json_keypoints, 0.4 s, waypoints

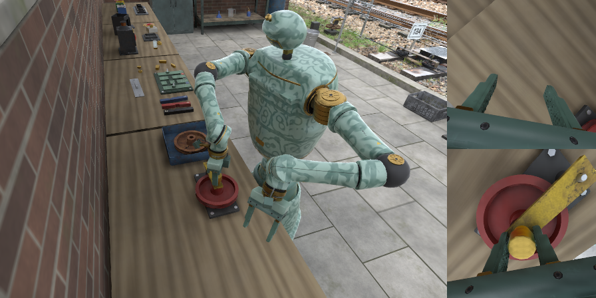R 462 127 101, 1 0 -100, -72 -70 0, 35. L 483 405 132, 41 16 -90, 36 -93 0, 72. Base. Camera 855 755 842, -43 -65 -63, -85 53 4
{"right": {"points": [461.6, 126.7, 220.6, 482.1, 145.6, 100.7, 442.8, 107.5, 100.5]}, "left": {"points": [434.0, 386.1, 240.2, 499.4, 362.5, 132.3, 466.0, 447.8, 132.3]}, "base": [0.0, 0.0, 0.000]}

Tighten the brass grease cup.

{"right": {"points": [459.9, 127.4, 219.0, 469.0, 125.5, 98.9, 449.2, 128.0, 99.1]}, "left": {"points": [433.4, 386.2, 240.4, 498.9, 362.6, 132.5, 465.5, 447.9, 132.5]}, "base": [0.1, 0.0, 0.001]}
